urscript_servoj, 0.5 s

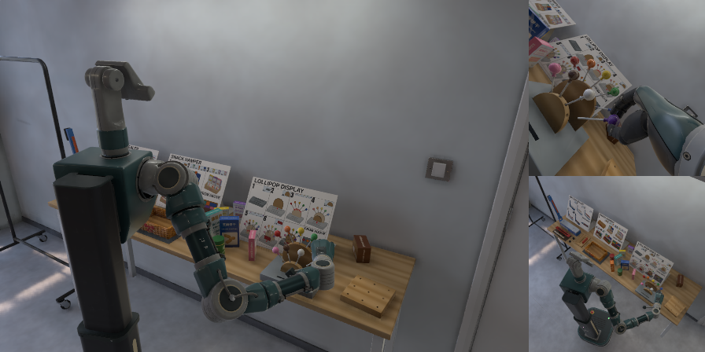R joints -35 28 53 87 123 -47 -98, 321 -574 151, 68 -12 -72, 73 18 66, 17, tips 15 30 124, 24 62 125, 6 62 125, -10 43 56, -22 42 51. Torso joints 793. Base. Camera -787 -573 884, 92 17 -36, 18 -98 1
servoj([-0.6045, 0.4937, 0.9192, 1.5200, 2.1476, -0.8270, -1.7182])
rq_move(209)
set_thumb([0.015, 0.030, 0.124])
set_index([0.024, 0.062, 0.125])
set_middle([0.006, 0.062, 0.125])
set_ring([-0.010, 0.043, 0.056])
set_little([-0.022, 0.042, 0.051])
set_torso([0.793])
set_base([0.000, 0.000, 0.0000])

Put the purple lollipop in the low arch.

servoj([-0.5920, 0.4661, 0.9002, 1.5339, 2.1393, -0.8209, -1.7230])
rq_move(248)
set_thumb([0.015, 0.041, 0.121])
set_index([0.023, 0.058, 0.124])
set_middle([0.006, 0.055, 0.122])
set_ring([-0.011, 0.042, 0.056])
set_little([-0.021, 0.041, 0.052])
set_base([0.000, 0.000, 0.0002])
